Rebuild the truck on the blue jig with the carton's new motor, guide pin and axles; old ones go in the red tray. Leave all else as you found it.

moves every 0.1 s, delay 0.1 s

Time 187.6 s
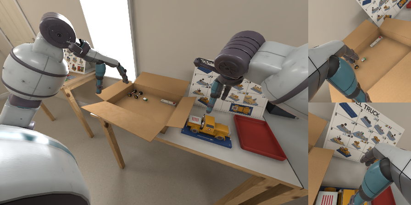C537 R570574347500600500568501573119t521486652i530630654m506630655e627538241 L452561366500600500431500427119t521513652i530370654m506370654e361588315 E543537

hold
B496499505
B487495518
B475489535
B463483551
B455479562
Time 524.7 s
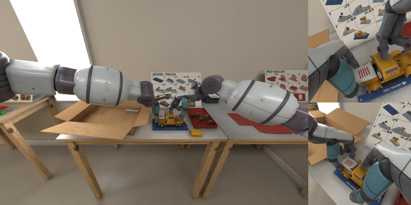C528 R532591380463590478462507592046t522513654i521603654m508554593e641561287 L504601392518598502502501400024t521473653i522412655m509445578e397517312 E500528

hold
Ri500501500 Lt501488498i502512498
L501501501t500499500i500501500
Lt500501500i500499500
hold
Ri499500501 Lt500501500i500499500
L500500501
L500493501t500505500i499496500m500500501
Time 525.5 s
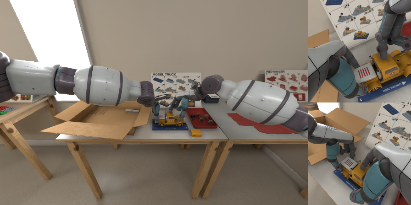C528 R532591380463590478462507592046t522513654i522603654m508554593e641561287 L504601392518598502502501400028t521475653i522410655m509445578e397517312 E500528

L500485501t500506500i499494500m500501507e499491497
L501479498499500500500t500504500i499495500e500486496
L504478494496501500500t500501500i500498500m500499509e501485496
L508484487492502500500m500500507e503489498
L510495481489503501500i500501500m500500507e506494501
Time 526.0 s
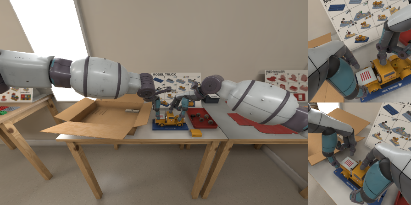C528 R532591380463590478462507592046t522513654i522603655m508554593e641561287 L505591390518598498501498400035t521480653i521404655m509445587e397512310 E500528

L509504484491502501500e507499503
Ri499501499 L505509492495501501500e505502503
Ri498501499 L501513497e501505502
L500512500499501500500e500506502
L500514500e500506502
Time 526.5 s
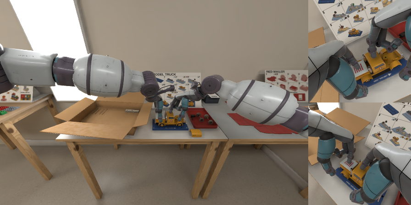C528 R532591380463590478462507592046t522513654i521603654m508554593e641561287 L508593383517598488499488401034t521480653i521405655m509446593e399511311 E500528

L500517500
Li500499500
hold
Ri500499501 Li500498500
hold
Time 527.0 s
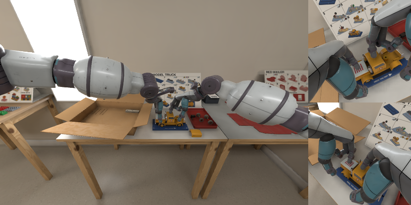C528 R532591380463590477462507592047t522513654i521604654m508554593e641561288 L508594384517598490498490400034t521480653i522406654m509446593e399512312 E500528

Ri500498501 L501515500496500500500i500497501
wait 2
Li500496501
R500504501t500495500i500504500 L501511499
R501498501498501499500t500492500i500508500 L501503499i499495502
R503492499500503498500t500489499i500513499 L501492500
R505487495504507496500t500488500i500515499 L500478501497502498500i500496501e495492495
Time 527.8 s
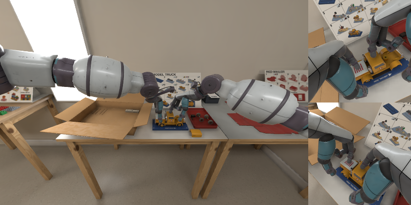C528 R532590379464590477463508592054t522507654i521609655m508554593e641560287 L508593383517598489499489401034t521480653i521405655m509446593e399511311 E500528

R508487491508510494500t500488500i500512500 L499471501498506495500i500500499e489495493
R510492488510513492500t500488500i500509500 L498474500499510492500i500502499e483502492
R510501487510514491500t500490499i501507499 L497485501499513490500i500503499e478514493
R510506489510514491500t500492498i501505498 L497492503499514488500
R509509490510514492500t500496499 L501497504499514488500
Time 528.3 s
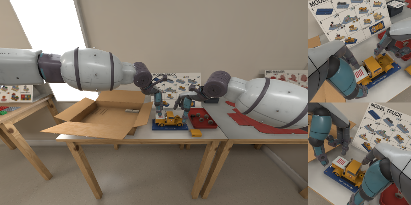C528 R537587375473596499484497599081t522489653i522627654m508554593e647556282 L508582383525595483481487403035t521480653i521404655m509446593e393512308 E500528

R509513489510513492500i500502499 L506500503499513489500
R508518491508511493500 L516503501500510491500
R506524494505507495500 L526507500500505495500e512513510
R503528497503504497500 L530509500500502498500e520503512
R502524499 L526508501e518502511
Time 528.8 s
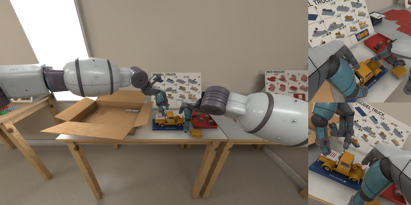C528 R542596371485598516502484599083t521486652i522624654m508554593e650559278 L517583384535591477463491408034t521480653i521405654m509446593e390523309 E500528

R501516499 L516505501500500499500e511501506
R500507499
R499502500 L500500499
hold
hold
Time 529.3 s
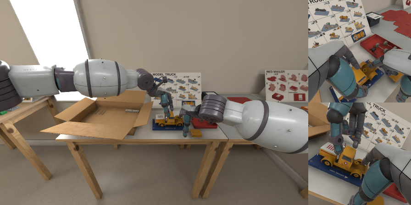C528 R542601371486598517502483598083t521486652i522624654m508554593e649562277 L522585384536590477463491408034t521480653i521405654m509446593e396523312 E500528

hold
hold
L500499499
hold
hold
hold
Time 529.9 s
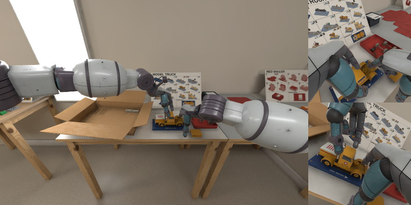C528 R542601371486598517502483599083t521486652i522624654m508554593e649562277 L522585384536590477463491408034t521480653i521405654m509446593e395523312 E500528

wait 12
L501505500
L501509500
L500511500
L500511500
L500510500
L500508500
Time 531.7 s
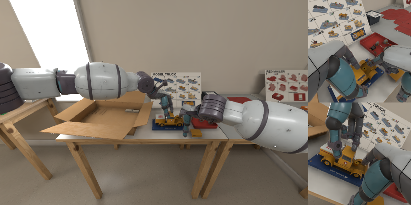C528 R542601371486598517502483599083t521486652i522624654m508554593e649562277 L522589384536590477463491408034t521480653i521405654m509446593e395525312 E500528

hold
hold
Li499499501
hold
Li499498501
L500507499
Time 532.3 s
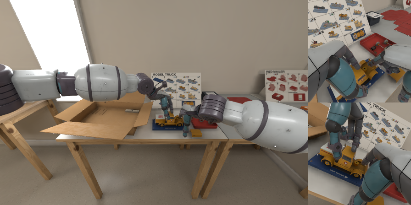C528 R542601371486598517502483598083t521486652i522624654m508554593e649562277 L522589384536591478463493408034t521480653i522406655m509446593e395526313 E500528

Li499497500
hold
hold
Li499497500
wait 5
Li498497500
hold
Li498496501
hold
hold
hold
Li499496500
hold
hold
hold
hold
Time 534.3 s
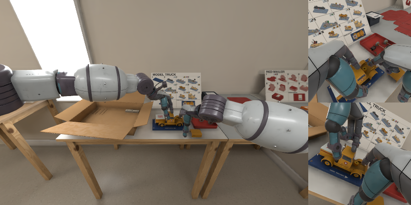C528 R542601371486598517502483598083t521486652i522624654m508554593e649562277 L522589384536591478463493408034t521480653i522405655m509446593e395526313 E500528

hold
R487507511
R476512519
R480515512
R494513499e498503502
R505508493i500505498
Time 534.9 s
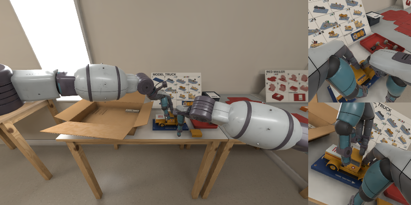C528 R536605376486598517502483599084t522486652i522627654m508554593e644565283 L523589384537590478462493408034t521480653i522406655m509446593e395526312 E500528

R509505495i499502499 Li498495500
R509504496
R508504494i497498500
R506504492498501500500
R503504490i498495502 Li498495500
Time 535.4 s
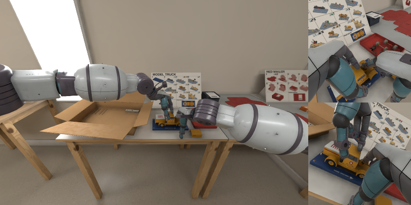C528 R538606373486597518502482598087t522486652i522633651m508554593e647564280 L522589384537590478462493408034t521480653i522405654m509446593e395526312 E500528

R499504491
R496502492i501495502
R495495492i502495502
R496490496i503495502
R493493514i503498501e492495511
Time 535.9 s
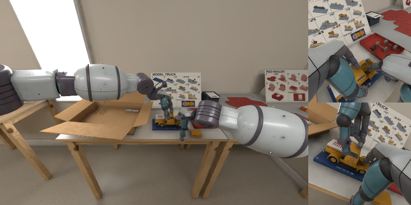C528 R538605368486597518503483598085t521486652i520628653m508554593e648564279 L522589384536591478463493408034t521480653i521405654m509446593e395526312 E500528

R491501530i501502499e486498518
R493509521i500503499
R499512502
R506508494 Li498496501
R509503495
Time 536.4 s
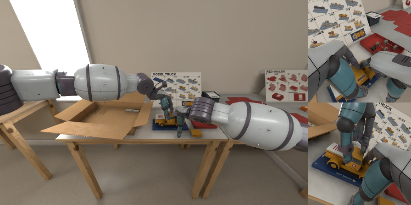C528 R536606375486598517503483599087t521486652i522632652m508554593e644564283 L522589384537590478462493408034t521480653i522405654m509446593e395526312 E500528

R509502496
R507503495i499493502
R505503492i499492503
R503502491i499490503
R499502491i500489504 Li498495500
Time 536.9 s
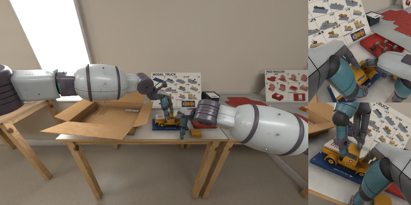C528 R539606372486597518503483598089t521486652i521635650m508554593e647564280 L522589384536591478462493408034t521480653i521405655m509446593e395526313 E500528

R496502491i501489504
R495496492i502491503
R496490496i503494502
R493493514e492495511
R491502530i501505499e484500519
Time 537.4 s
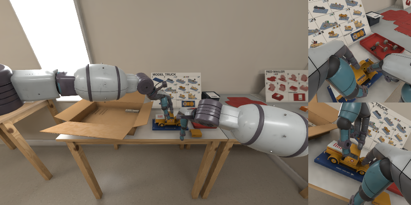C528 R538603369486598517503483598082t521486652i522622655m508554593e648564279 L522589384536591478463493408034t521480653i521405655m509446593e395526313 E500528

R493509522i500506498e490503512
R499512503i500506498e499504500
R506507494
R509504494i499502499
R509504495
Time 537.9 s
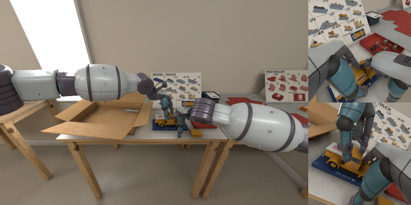C528 R536606375486598517502483598087t521486652i524632652m508554593e644565283 L523589384536590478462493408034t521480653i521405655m509446593e395526313 E500528

R508504494i497497501
R505503491i497495501
R502503490i498494502
R499503491i500492503
R497502492i501492503
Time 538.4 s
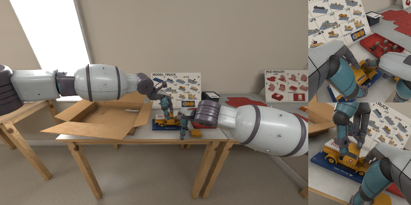C528 R539606371486597518503482598088t521486652i519634651m508554593e647565279 L522589384536591478463493408034t521480653i521405655m509446593e395526313 E500528

R496495492i502491503
R496490495i503493503
R493493513i504496502e492495511
R491502529i501502500e484500519
R493509522i500504499e490503512
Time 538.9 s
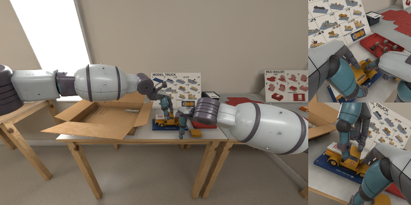C528 R537604372486598517503483599083t521486652i522625654m508554593e646564281 L522589384536591478463493408035t521480653i521404655m509446593e395526313 E500528

R499511503 Li499497500
R506508494i500503499
R509504495
R509503496i499496501
R507503494i498494502
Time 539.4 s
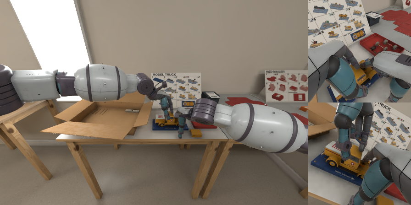C528 R537606374486598517502483598088t521486652i523635651m508554593e645565282 L522589384537590478462493408034t521480653i521404654m509446593e395526313 E500528

R505502492i498492503
R503502491i499491503
R499502491i500490504
R496501491i501490504
R495495492i502492503
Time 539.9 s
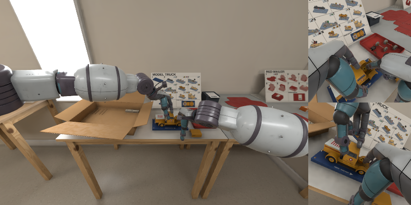C528 R539606370486597518503483598086t521486652i519630652m508554593e648565279 L522589384537591478463493407034t521480653i521405654m509446593e395526313 E500528

R496490496i503495502
R493493514i503499501e492495511
R491502530i501506498e484500519
R494509521i500507498e490502512
R499511502
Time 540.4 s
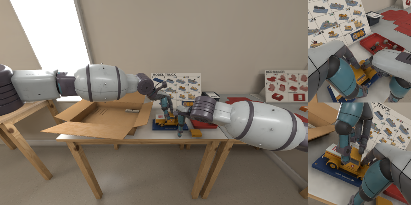C528 R536604374486598517503483599083t521486652i522624655m508554593e644564283 L522589384536591478463493408035t521480653i521404654m509446593e395526313 E500528

R505507494i499503499 Li498497501
R508504496 Li498496501
R509503496i498497501
R508502494i498495502
R506502492i498493502
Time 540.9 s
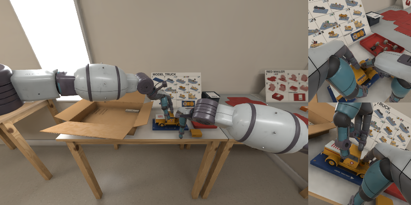C528 R538606373486598517502483598088t521486652i522635651m508554593e646564281 L522589384537590478462493408034t521480653i521405655m509446593e395526312 E500528

R503502491i499492503
R499503491i500491503
R496501492i502492503
R495493493
R497484494 Li498497500
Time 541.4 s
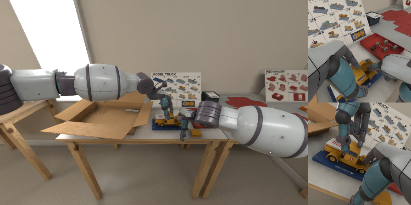C528 R539606369486598517503483598084t521486652i520626653m508554593e648564279 L522589384536591478463493408034t521480653i521405655m509446593e395526312 E500528

R498483496i503500500
R501487500i501503499e502490500
R508496508i500504499 Li499497499
R515503514i499504499
R513505511
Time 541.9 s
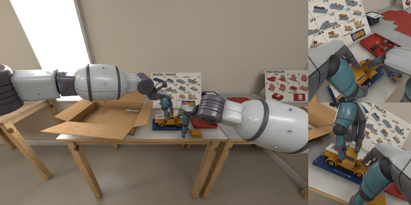C528 R539600369486598517503483599085t521486652i522628653m508554593e649561279 L522589384536591478462493408034t521480653i521404655m509446593e395526313 E500528

R506502505
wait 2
Li498498501
hold
R500502502
hold
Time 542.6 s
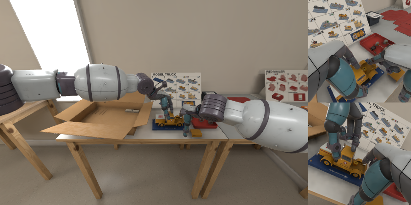C528 R542601371486598517503483599085t521486652i521629653m508554593e649561277 L522589384536591478462493408034t521480653i521405654m509446593e395526313 E500528

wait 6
Li499498501
hold
hold
Li499498500
hold
hold
hold
R500501501
Li499497499
hold
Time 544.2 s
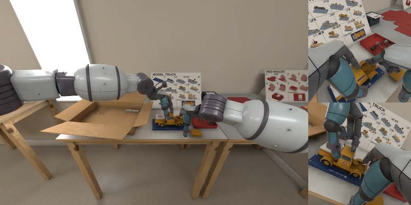C528 R542601371486598517503483599085t521486652i521629653m508554593e649561277 L522589384537591478463493408034t521480653i521405655m509446593e395526312 E500528

hold
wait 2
L500506500498500501500i498498501
hold
hold
Li499498501
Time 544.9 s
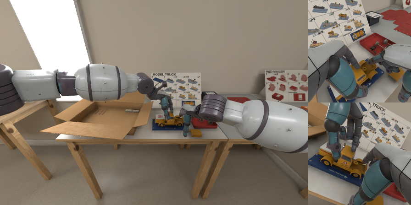C528 R542601371486598517503483599085t521486652i521629653m508554593e649561277 L522589384536590478462492408034t521480653i521404654m509446593e395526313 E500528

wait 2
R491505508
R478512518
R477516515500500499500 L500508500
R488514502
R501508494501500500500
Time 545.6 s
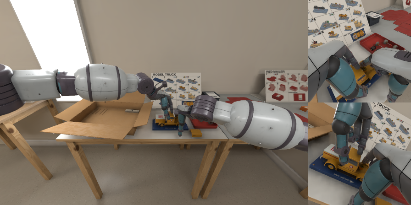C528 R536605376487598516503484599085t521486652i521629653m508554593e644564284 L523589384536590478462493408034t521480653i522405655m509446593e395526312 E500528

R508503495 Li498497500
R509502497e508496492
R508502496i499495502
R506502493i499494502
R504502491i499493503 Li498497500
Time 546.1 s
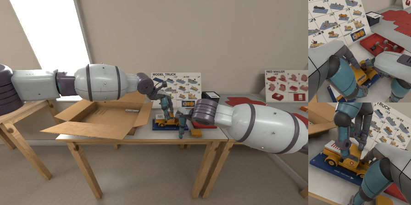C528 R538607374487598518502482598088t521486652i522634651m508554593e646564281 L522589384537590478462493408034t521480653i521405655m509446593e395526312 E500528

R500502490i500491503
R497502491i501490504
R495499492i502492503
R496492493 Li499497499
R494491506i503498501
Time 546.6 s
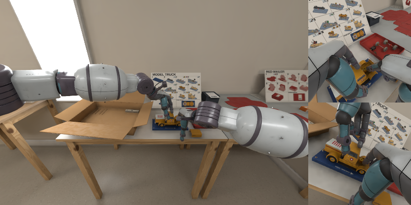C528 R539606370487597518504482598084t521486652i519627653m508554593e648565279 L522589384536591478462493408034t521480653i521405655m509446593e395526313 E500528

R491498527i502501500e487498517
R491507527i500504499
R496510509i500505499 Li499499501
R504509495i500504499 Li498499501
R508504494
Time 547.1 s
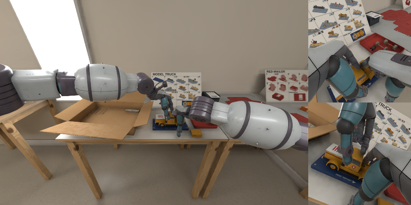C528 R535606375487598517503483599085t521486652i522628653m508554593e644564283 L523589384536590478462493408034t521480653i522405654m509446593e395526312 E500528

R509502497i499498501 Li498498501
R508502496i498495502
R506502493i498493502
R504502491i498492503
R500502491i499491503
